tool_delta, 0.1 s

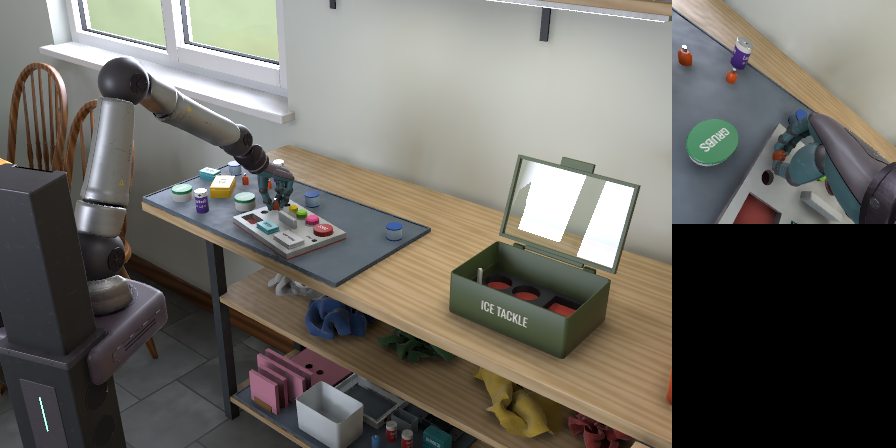R -177 838 1816, 0 100 0, 74 0 67, 13, tips 15 31 124, 24 59 126, 7 59 126, -10 43 56, -22 42 51. Base. Camera 879, -1 44 90, 100 2 0

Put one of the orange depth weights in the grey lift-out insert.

R500499495500500500512t500494500i500509500m500508500r500498504l500500501
